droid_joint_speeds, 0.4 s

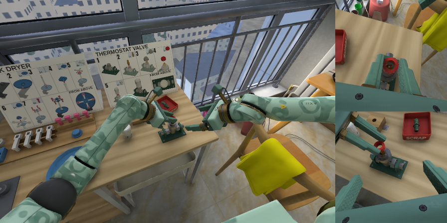R joints 77 76 -96 128 -145 34 24, 461 -236 161, 57 46 -68, 63 -78 1, 105. L joints 50 -3 -48 71 78 -72 161, 520 -158 125, 11 -76 -64, -99 -15 0, 25. Torso joints 319. Camera 149 -24 594, 64 -20 -74, -29 -96 0

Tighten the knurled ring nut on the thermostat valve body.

[0.00, 0.00, 0.00, 0.00, 0.00, 0.00, 0.00, 0.05, -0.06, -0.03, 0.01, -0.14, -0.01, 0.12, -0.20, 1.00, 0.000]
